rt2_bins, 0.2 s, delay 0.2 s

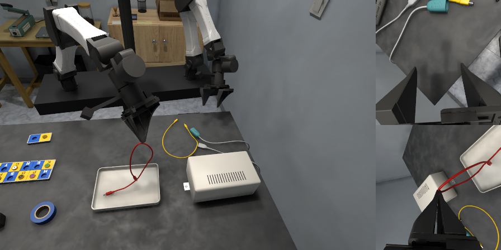R 597 -20 225, 59 38 -71, -60 -39 -70, 0. L 324 315 79, 53 -12 -84, -74 -54 -39, 75. Camera 973 -33 657, -66 25 -71, 28 96 8

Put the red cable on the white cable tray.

0 140 131 107 142 131 113 255 128 128 128 128 128 128 0
